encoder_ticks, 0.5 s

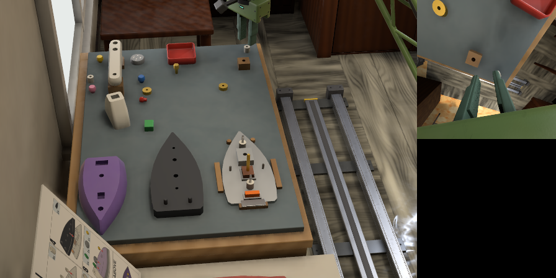R joints 17 49 80 0 51 -103, 956 -277 69, 0 0 -100, 100 -6 0, 27. Torso joints 586. Base. Camera -36 906 1054, 53 -55 -65, -72 -69 0
2243,2606,2956,2046,2631,871,27,586,0,0,2048

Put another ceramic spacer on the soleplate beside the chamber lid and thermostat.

2258,2645,2904,2051,2645,941,27,586,0,0,2048
